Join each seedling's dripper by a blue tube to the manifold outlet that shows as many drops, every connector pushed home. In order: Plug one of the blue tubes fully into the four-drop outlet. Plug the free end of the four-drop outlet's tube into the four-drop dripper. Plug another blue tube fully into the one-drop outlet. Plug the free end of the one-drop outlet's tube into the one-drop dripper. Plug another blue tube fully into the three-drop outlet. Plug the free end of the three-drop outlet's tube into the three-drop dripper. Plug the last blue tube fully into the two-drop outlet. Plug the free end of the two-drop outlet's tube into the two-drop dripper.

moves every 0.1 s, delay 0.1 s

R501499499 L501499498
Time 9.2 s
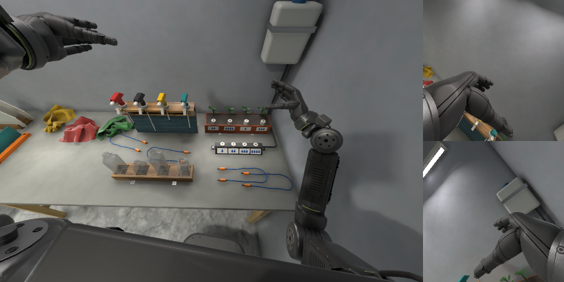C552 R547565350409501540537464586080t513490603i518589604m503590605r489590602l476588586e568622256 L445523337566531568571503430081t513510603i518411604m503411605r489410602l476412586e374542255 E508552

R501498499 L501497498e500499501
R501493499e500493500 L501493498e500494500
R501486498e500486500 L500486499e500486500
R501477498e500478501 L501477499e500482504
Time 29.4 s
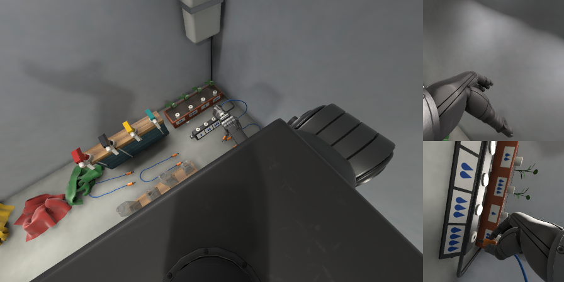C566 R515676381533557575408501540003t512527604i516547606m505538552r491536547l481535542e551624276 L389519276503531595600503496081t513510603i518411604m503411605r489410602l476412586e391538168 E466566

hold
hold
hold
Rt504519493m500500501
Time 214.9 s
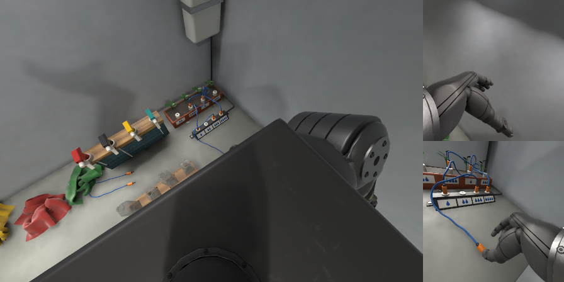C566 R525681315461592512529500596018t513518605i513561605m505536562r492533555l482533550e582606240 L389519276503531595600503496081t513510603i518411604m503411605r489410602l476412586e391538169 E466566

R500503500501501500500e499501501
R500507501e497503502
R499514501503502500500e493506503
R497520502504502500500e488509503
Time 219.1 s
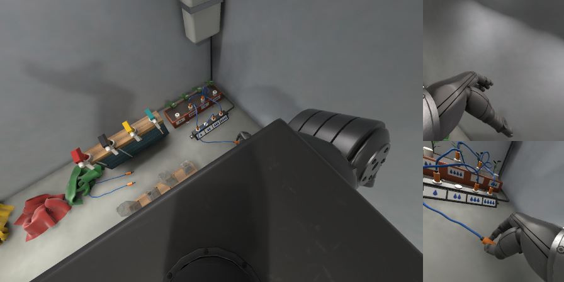C566 R539686336471596501493497600003t514528604i513548605m506538552r491536547l482535543e600597278 L389519276503531595600503496081t513510603i518411604m503411605r489410602l476412586e391539169 E466566

R528512535500484491500
R521513526501490489500
R512512515503496487500
R505508506503500487500
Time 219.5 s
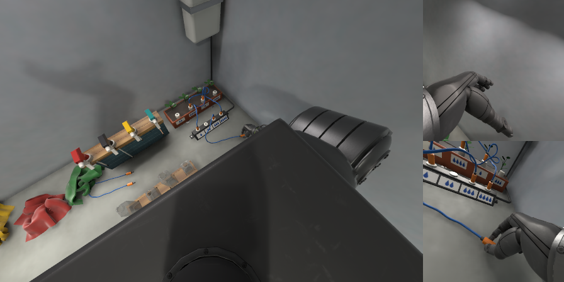C566 R549690348483599496473500596003t514528604i513548605m506538552r491536547l482535543e599592294 L389519276503531595600503496081t513510603i518411604m503411605r489410602l476412586e391539169 E466566

R501504501503501490500t501507498i501493498
Rt499500500i500499500
Rt500499500i500501500
Rt500498500i500501500
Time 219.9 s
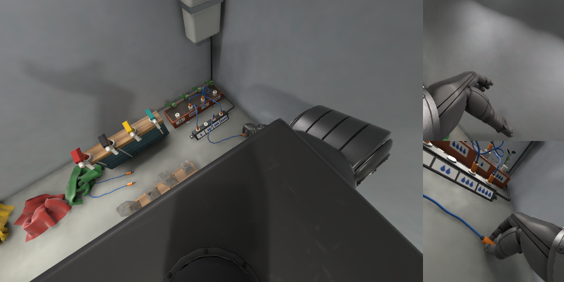C566 R551692349494600499474500596004t514526604i513549606m506538552r491536547l482535543e598593295 L389519276503531595600503496081t513510603i518411604m503411605r489410602l476412586e391539169 E466566

Ri500502500
R500500499t500498500i499503500
Rt500496500i499506500m500499504r500500502l500500501
Rt499497500m500499503r500499503l500498504
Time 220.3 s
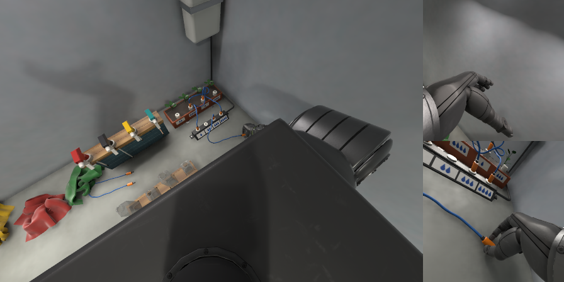C566 R551692349494600499474500596007t514525604i513551606m506538552r491536547l482535543e598593295 L389519276503531595600503496081t513510603i518411604m503411605r489410602l476412586e391539169 E466566

Rm500499506r500498506
Rl500499502
Rr500500503l501500501
Rm500500502r500500502l501500501
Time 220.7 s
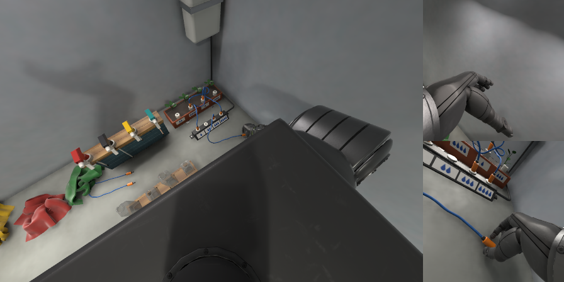C566 R551692349494600499474500596012t513522604i512556606m506536559r491534553l482533547e598593295 L389519276503531595600503496081t513510603i518411604m503411605r489410602l476412586e391539169 E466566

R500500500500501498500m500500502r500500502
R500500500501501496500l500500501
R499500499502501492500m500500502l500500501
R498500499504502487500r500500501l500500501
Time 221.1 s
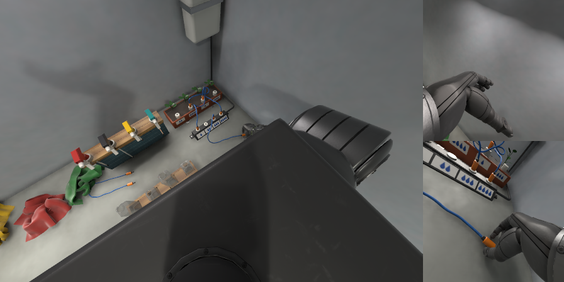C566 R551692349498600500474500597012t513522604i512556606m506536561r491534555l482533548e598594295 L389519276503531595600503496081t513510603i518411604m503411605r489410602l476412586e391539169 E466566

R497499499505502482500l500500501e490508504
R496500499505503479500m499501501l500500501
R496500499505503478500
R496501499505503477500l501500501
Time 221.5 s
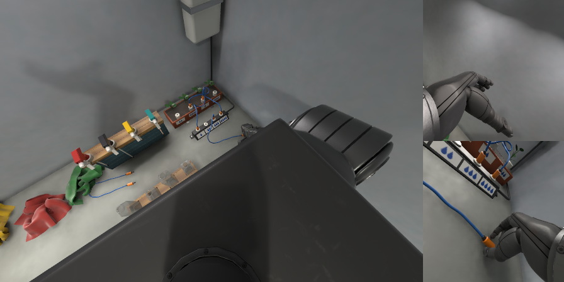C566 R550693349520598505477500597012t513522604i512556606m505537562r491534556l482533549e594598296 L389519276503531595600503496081t513510603i518411604m503411605r489410602l476412586e391538168 E466566

R497500498505503477500
R497501499505503477500
R497501499505503477500
R497501499504503477500
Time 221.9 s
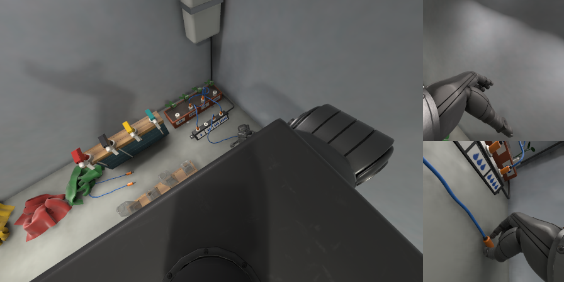C566 R550693349545589509481500598012t513522604i512556606m505537562r491534556l482533550e586605295 L389519276503531595600503496081t513510603i518411604m503411605r489410602l476412586e391538168 E466566

R497501499504503478500
R497501499503503479500
R498501499503503482500
R498500499502502486500e479514495
